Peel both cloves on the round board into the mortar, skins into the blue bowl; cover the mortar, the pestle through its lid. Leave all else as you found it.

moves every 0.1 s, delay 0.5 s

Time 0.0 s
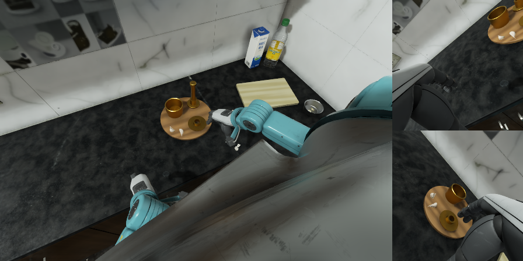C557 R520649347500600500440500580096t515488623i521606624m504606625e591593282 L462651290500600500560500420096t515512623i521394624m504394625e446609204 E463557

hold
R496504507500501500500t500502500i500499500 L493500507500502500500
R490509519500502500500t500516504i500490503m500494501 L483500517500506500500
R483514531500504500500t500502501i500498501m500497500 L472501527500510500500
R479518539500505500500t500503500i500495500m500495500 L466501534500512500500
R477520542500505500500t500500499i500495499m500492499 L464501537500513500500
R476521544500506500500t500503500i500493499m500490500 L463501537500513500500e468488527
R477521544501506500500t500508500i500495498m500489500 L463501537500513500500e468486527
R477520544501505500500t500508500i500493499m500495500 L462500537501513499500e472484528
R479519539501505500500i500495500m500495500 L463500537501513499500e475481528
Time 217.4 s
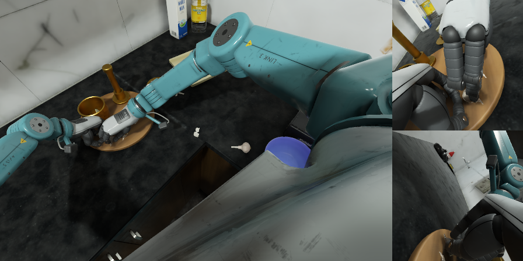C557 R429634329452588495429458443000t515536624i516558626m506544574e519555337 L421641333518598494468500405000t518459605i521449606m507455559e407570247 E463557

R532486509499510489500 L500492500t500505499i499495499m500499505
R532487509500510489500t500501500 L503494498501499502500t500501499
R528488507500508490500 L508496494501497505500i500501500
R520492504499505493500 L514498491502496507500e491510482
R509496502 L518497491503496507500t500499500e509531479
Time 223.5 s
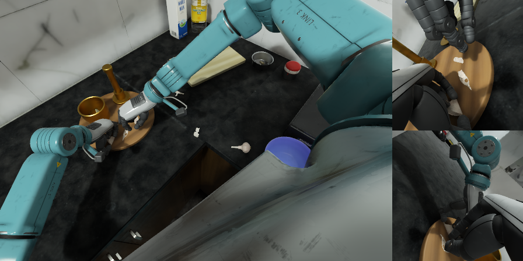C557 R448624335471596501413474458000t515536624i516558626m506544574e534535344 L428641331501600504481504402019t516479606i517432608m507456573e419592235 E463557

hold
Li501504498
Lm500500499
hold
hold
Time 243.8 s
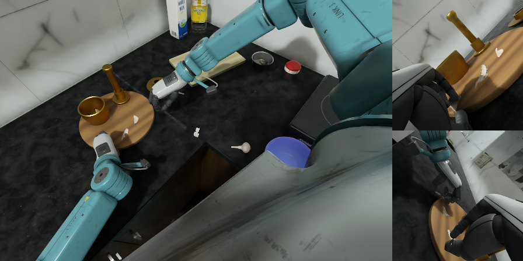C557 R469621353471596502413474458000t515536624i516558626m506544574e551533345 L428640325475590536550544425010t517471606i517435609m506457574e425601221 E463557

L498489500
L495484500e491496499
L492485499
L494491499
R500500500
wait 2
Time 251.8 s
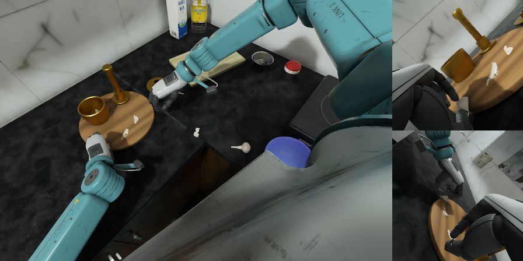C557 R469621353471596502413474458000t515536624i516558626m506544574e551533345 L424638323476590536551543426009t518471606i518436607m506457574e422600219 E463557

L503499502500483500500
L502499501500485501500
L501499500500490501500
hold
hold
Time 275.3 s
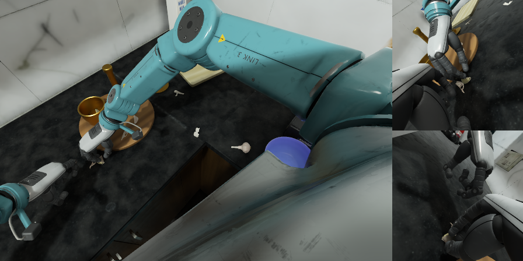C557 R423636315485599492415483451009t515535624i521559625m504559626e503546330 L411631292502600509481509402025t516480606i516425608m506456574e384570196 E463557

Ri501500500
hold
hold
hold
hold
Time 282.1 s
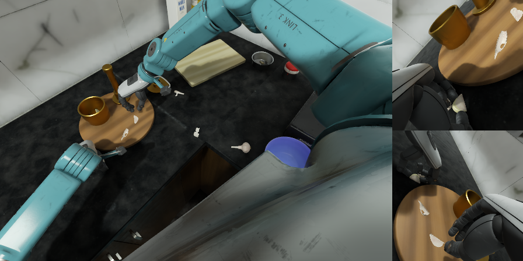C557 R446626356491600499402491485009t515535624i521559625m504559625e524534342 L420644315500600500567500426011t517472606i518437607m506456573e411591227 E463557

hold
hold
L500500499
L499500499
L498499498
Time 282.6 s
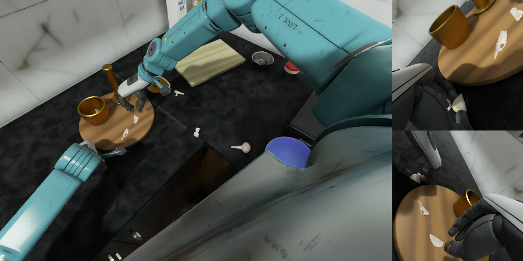C557 R446626356491600499402491485009t515535624i521559625m504559625e524534342 L420644315500600500567500426010t517472606i518437608m506456569e411591227 E463557

L497499498
L496498497
L496497497
L496495497
L497494497
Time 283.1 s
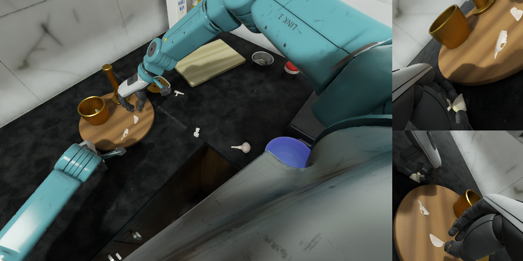C557 R446626356491600499402491485009t515535624i521559625m504559625e524534342 L420644314500600500567500426010t517471606i518437608m506456569e411591227 E463557

L497493497
L498492498
L499491500
L499492500
L500494500
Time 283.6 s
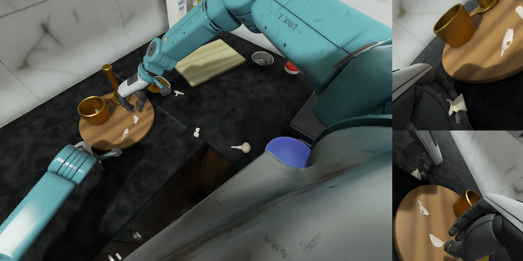C557 R446626356491600499402491485009t515535624i521559625m504559625e524534342 L418642313500600500567500426010t517471606i518437608m506456569e409591225 E463557

hold
hold
hold
L500495503500503501500
L501490506500506501500
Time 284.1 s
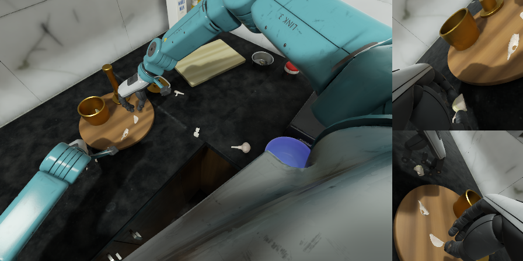C557 R446626356491600499402491485009t515535624i521559625m504559625e524534342 L417638312500600500567500426010t517471606i518437608m506456569e408590224 E463557

L502491510500510502500
L503496513499514502500
L503500515499516502500
L503500515499516503500
L503500514499515503500
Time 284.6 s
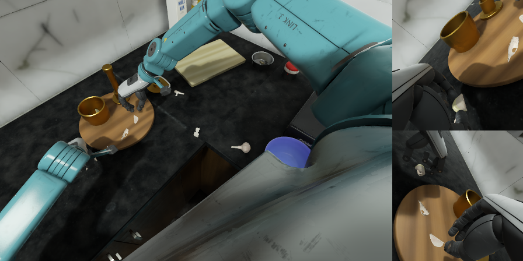C557 R446626356491600499402491485009t515535624i521559625m504559625e524534342 L417637313499600500565501424010t517471606i518437608m506456569e407589225 E463557

L503500515500515502500
L503500515500515502500e496490510
L503500514499516503500
L503500514499516503500
L503500514499515502500
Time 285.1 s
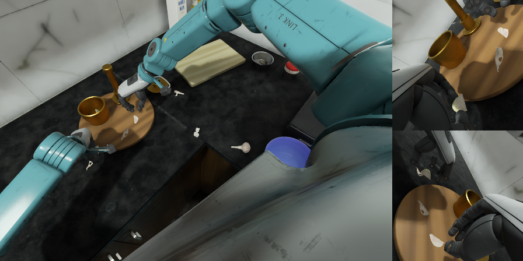C557 R446626356491600499402491485009t515535624i521559625m504559625e524534342 L419635321494600499541501409010t517471606i518437608m506456569e406585230 E463557

L503500514499515502500
L503499514500515503500
L503500512500514505500
L503500510501513507500
L502501506502511510500
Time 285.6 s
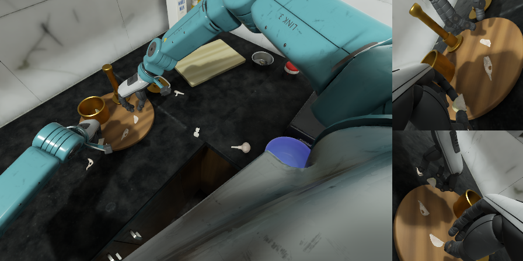C557 R446626356491600499402491485009t515535624i521559625m504559625e524534342 L420635328490599500514501401010t517471606i518437608m506456569e405580235 E463557

L501501504503509512500
L502501502503508513500
L502501502503507513500
L502501501503507514500
L502502501503507514500
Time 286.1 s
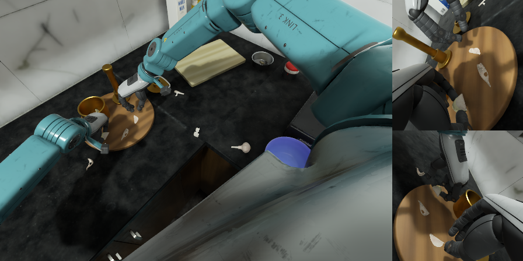C557 R446626356491600499402491485009t515535624i521559625m504559625e524534342 L421635334481598503491502400010t517471606i518437608m506456569e405577240 E463557

L501502501504507513500
L501502501504507513500
L501502501503507514500
L501502501503507514500
L501502501503507513500e501500500
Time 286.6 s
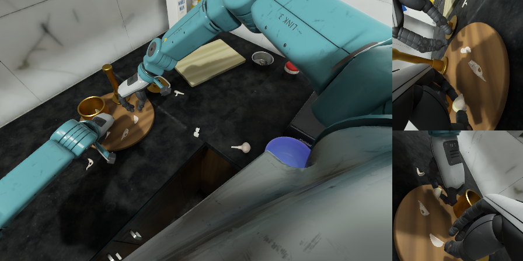C557 R446626356491600499402491485009t515535624i521559625m504559625e524534342 L421636335457589513476503403010t517471606i518437608m506456569e407578240 E463557

L501502501503507512500
L500501501502504508500
hold
hold
hold
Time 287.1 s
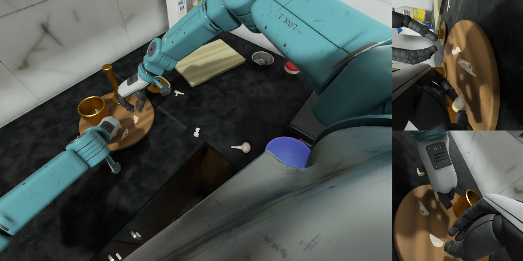C557 R446626356491600499402491485009t515535624i521559625m504559625e524534342 L421636336440575525463501407010t517471606i518437608m506456569e408580240 E463557

L500500499498498493500
L500500499496496487500
L500501499495495484500
L500501500495495484500
L499501500495495484500
L499501500495495483500
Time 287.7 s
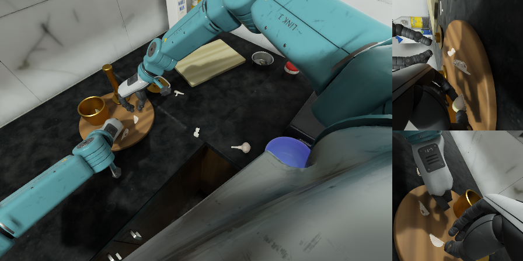C557 R446626356491600499402491485009t515535624i521559625m504559625e524534342 L421636337436571529460500409010t517471606i518437608m506456569e408580240 E463557

L500501499495495483500
L500501499495494483500
L500501499495495483500
L499502499495495483500
L499502499495495484500
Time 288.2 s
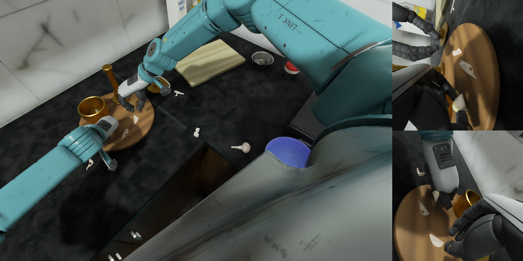C557 R446626356491600499402491485009t515535624i521559625m504559625e524534342 L421637336454587518468502405010t517471606i518437608m506456569e406578240 E463557

L500503499495495484500
L500504500497496488500
L500506500498497492500
Lt500499500i500501500
Lt500501500i500499500
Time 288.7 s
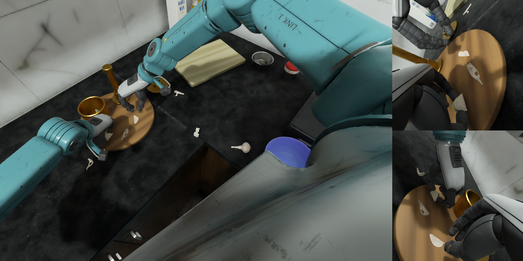C557 R446626356491600499402491485009t515535624i521559625m504559625e524534342 L422639335482598506477502403010t517471606i518437608m506456569e405576241 E463557

Lt500502500i500498500
Lt500503500i500498500
Lt500503500i500498500
Lt499504500i499494500m500500501
Li499493500m500500503
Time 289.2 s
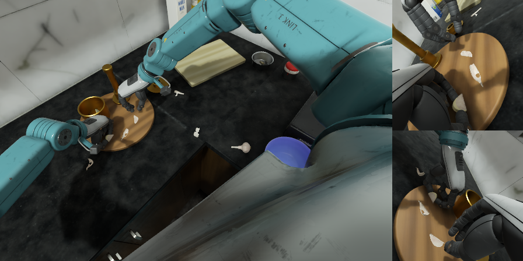C557 R446626356491600499402491485009t515535624i521559625m504559625e524534342 L423641334500600500484500401010t517471607i518437608m506456569e406576242 E463557

Lt500501500m500500504
Li499496500
Lm500500502
hold
Li500500499m500500501
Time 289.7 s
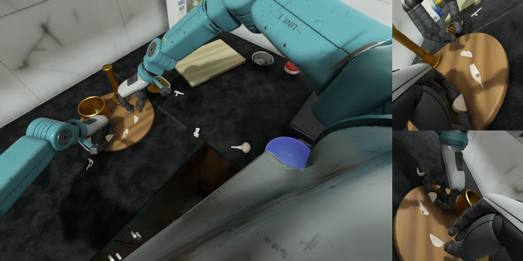C557 R446626356491600499402491485009t515535624i521559625m504559625e524534342 L423641334500600500484500401016t517476606i517433608m506456569e406576242 E463557

hold
Li500502500
hold
hold
Li500501500
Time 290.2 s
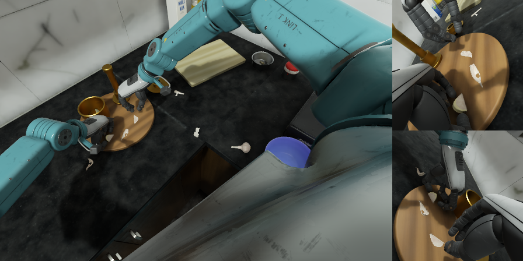C557 R446626356491600499402491485009t515535624i521559625m504559625e524534342 L423641334500600500484500401020t517477606i516427608m506456573e406576242 E463557

L500500500500496500500e498498500
L501501500500490500500
L502501500501485500500
L502501500501483500500
L501500500501487500500
hold
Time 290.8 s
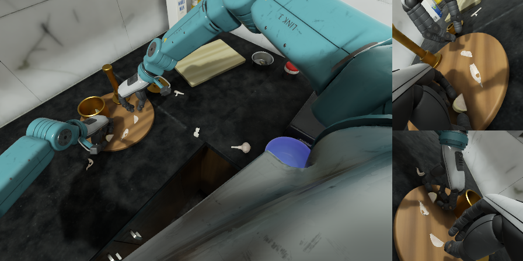C557 R446626356491600499402491485009t515535624i521559625m504559625e524534342 L423641334500600500484500401019t517477606i517429607m506456574e406576242 E463557

L500500500500498500500
hold
hold
Lt500498500i500502500
Lt500496500i500505500
